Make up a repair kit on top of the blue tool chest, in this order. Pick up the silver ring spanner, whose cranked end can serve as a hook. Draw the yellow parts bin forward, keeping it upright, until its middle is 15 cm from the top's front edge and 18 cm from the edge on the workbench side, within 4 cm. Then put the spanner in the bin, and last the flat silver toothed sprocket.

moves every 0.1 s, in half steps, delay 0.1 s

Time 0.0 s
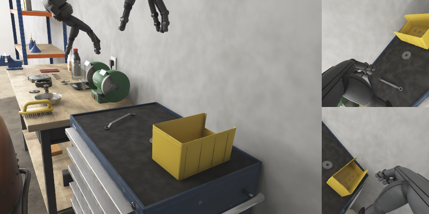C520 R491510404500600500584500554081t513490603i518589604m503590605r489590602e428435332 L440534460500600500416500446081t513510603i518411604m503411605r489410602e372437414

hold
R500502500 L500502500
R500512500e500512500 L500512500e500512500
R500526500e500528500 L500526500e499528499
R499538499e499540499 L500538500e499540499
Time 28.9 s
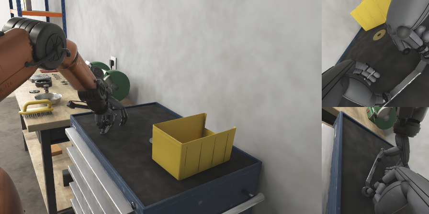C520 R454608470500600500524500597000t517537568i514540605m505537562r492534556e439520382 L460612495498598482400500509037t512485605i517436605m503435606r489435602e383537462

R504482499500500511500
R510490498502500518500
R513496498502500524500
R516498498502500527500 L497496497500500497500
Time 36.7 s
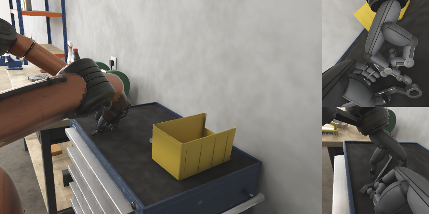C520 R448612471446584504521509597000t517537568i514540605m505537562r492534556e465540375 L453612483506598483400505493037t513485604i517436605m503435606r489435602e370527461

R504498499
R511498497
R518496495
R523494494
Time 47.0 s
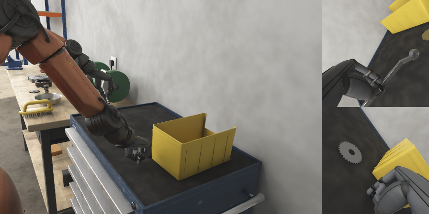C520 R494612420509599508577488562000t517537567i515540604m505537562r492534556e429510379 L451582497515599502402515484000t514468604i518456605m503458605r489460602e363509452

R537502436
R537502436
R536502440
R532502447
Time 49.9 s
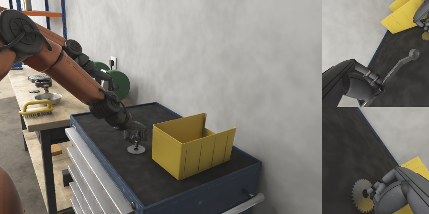C520 R487611449509599507577488562000t517537567i514541605m505537562r492534556e424519385 L451582497515599503402515484000t514468604i518456605m503458605r489460602e363509452

R499504499
R497508500
R497510500
R499510499
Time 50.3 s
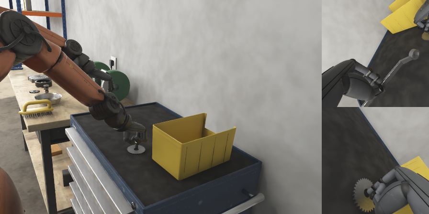C520 R487612449509599507577488562000t517537567i514541605m505537562r492534556e424520385 L451582497515599502402515484000t514468604i518456605m503458605r489460602e363509452

R499510499
R500510500 Lt497473486m501505497r501504498
R499498499i500499500
R499498499
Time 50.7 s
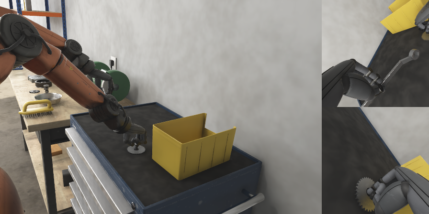C520 R487613448509599507577488562000t517537567i514541605m505537562r492534556e424521386 L451582497515599503402515484000t513468604i518456605m504457605r489460602e363509452

hold
hold
Ri500501500
hold
hold
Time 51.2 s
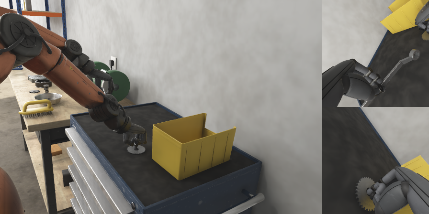C520 R487613449509599507577488562000t517537567i515538604m505537562r492534556e424521386 L451582497515599502402515484000t513468604i518456605m504457605r489460602e363509452

R497502492
R491504480i500501500
R487506468
R484506456
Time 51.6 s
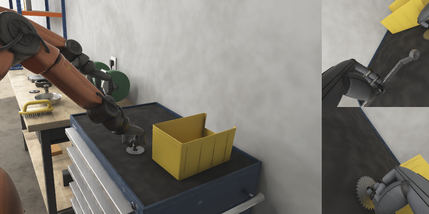C520 R485614445509599508577488563000t517537567i515538604m505537562r492534556e422519385 L451582497515599502402515484000t513468604i518456605m504457605r489460602e363509452

R489502451499500501500
R498500448
R508498449
R518496450
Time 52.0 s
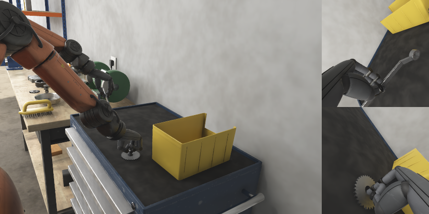C520 R484614435509599508577488563000t517537567i515538604m505537562r492534556e421514383 L451582497515599502402515484000t513468604i518456605m504457605r489460602e363509452

R525498452
R529500453
R530502454
R530502454
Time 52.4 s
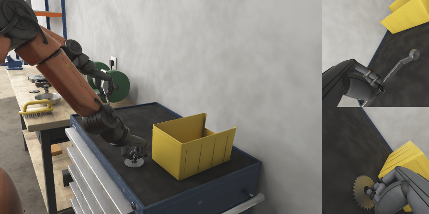C520 R491614423509599508577488563000t517537567i515538604m505537562r492534556e427511380 L451582497515599502402515484000t513468604i518456605m504457605r489460602e363509452

R530500454i499502501
R530498454
R529500456i499504501 Lt499474486m500505498
R529500456i499505501
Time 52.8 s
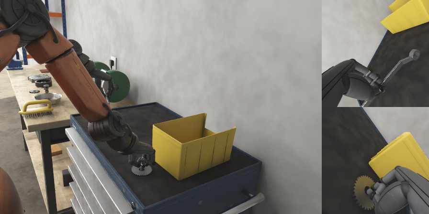C520 R497614415509599508577488562000t517537567i515539604m505537562r492534556e434508377 L451582497515599502402515484000t513468604i518456605m504457605r489460602e363509452

R530502454
R530504454i499505501
R529502456i499504501
R528502457
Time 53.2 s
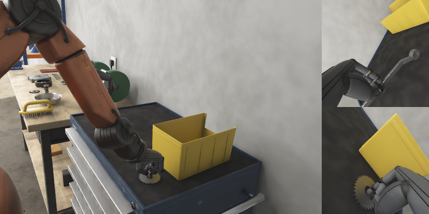C520 R503614405509599508577488563000t517537567i515540604m505537562r492534556e442506373 L450582497515599502402515484000t513468604i518456605m504457605r489460602e363509452

R522500466i499504501
R517500474
R510500487i499505501
R503500494
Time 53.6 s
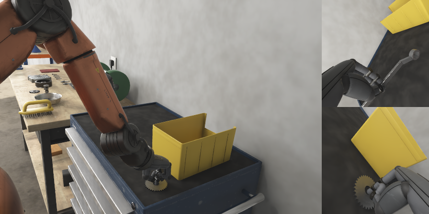C520 R507614400509599507577489562000t517537567i514540605m505537562r492534556e447505370 L451582497515599502402515484000t513468604i518456605m504457605r489460602e363509452

hold
hold
R500484500 L501480499
R501466496 L503462494501498499500
R504446484i500501500 L512456476504488496500
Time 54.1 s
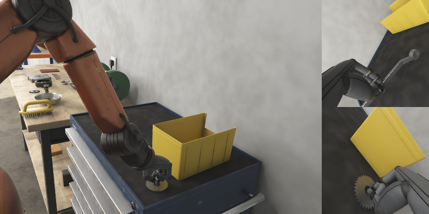C520 R507612399509599507577489563000t517537567i514541605m505537562r492534556e446502368 L451580497515599503402515484000t513468604i518456605m504457605r489460602e363507451

R505434469i500499500 L523464456507478493500
R511434446499502501500i500501500 L534476441510472490500
R516442429496504504500i500501500 L539488437511470489500
R520446419496504504500 L540492436510468487500
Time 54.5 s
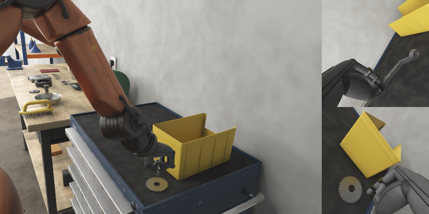C520 R508598391508599506578490562000t517537567i515540604m505537562r492534556e447490354 L457574487520597511408523469000t513468604i518456605m504457605r489460602e368495441

R519448418497504503500 L539492437510468487500
R517446416497504503500 L539492437513468487500
R517446416496504504500 L537492439513468487500
R519446415496504504500 L539492437511466489500
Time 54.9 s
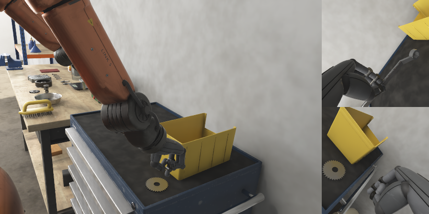C520 R512587373505600504580493559000t517537567i515540604m505537562r492534556e450480331 L465572474526594524420535450000t513468604i518456605m504457605r489460602e380487431

R519448418497504503500 L539494437511468489500e551500485
R516452423499504504500 L536496440510470490500
R515454430499504504500 L533496446510472490500
R516454429497504503500 L536494443510472490500
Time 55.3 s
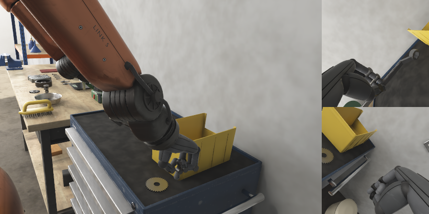C520 R515576355502600502582497557000t517537567i515540604m505537562r492534556e449478305 L473571462526589537437545436000t513468604i518456605m504457605r489460602e391488428

R514454428497502503500 L537494439511470489500
R510460440497502503500 L540494439511468489500
R506472459 L540494439510466487500
R504484479499500501500 L539498440510468487500
